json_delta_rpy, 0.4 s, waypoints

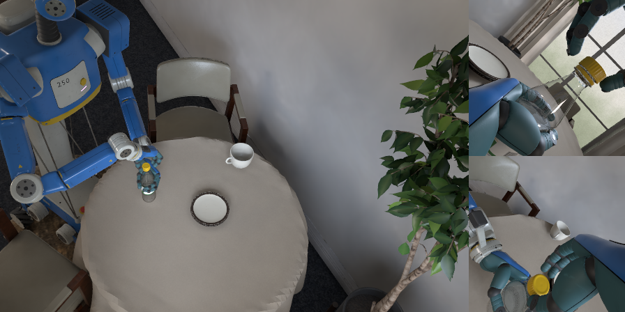R 466 21 938, 0 0 -100, 34 94 0, 40, tips 15 20 124, 21 75 125, 4 75 125. L 474 -17 837, 26 -97 -1, -96 -26 5, 8, tips 13 -36 120, 22 -61 121, 4 -56 119. Base. Camera 1209 -778 2402, -27 56 -78, 81 58 13

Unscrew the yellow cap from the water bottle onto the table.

{"right": {"position": {"x": 1.1, "y": 0.1, "z": -3.5}, "grip": 0.44, "thumb": {"thumb_x": -0.1, "thumb_y": -1.8, "thumb_z": 0.1}, "index": {"index_x": 0.0, "index_y": 0.9, "index_z": 0.1}, "middle": {"middle_x": 0.0, "middle_y": 0.2, "middle_z": 0.1}}, "left": {"position": {"x": -1.7, "y": -0.1, "z": -6.3}, "rotation": {"roll": -0.3, "pitch": 0.9, "yaw": 0.3}, "grip": 0.00, "thumb": {"thumb_x": 8.5, "thumb_y": -37.4, "thumb_z": -21.0}, "index": {"index_x": -2.0, "index_y": 23.0, "index_z": -8.0}, "middle": {"middle_x": 0.0, "middle_y": 4.5, "middle_z": -2.5}}, "base": {"forward": -0.3, "left": 0.0, "turn_left": 0.0}}
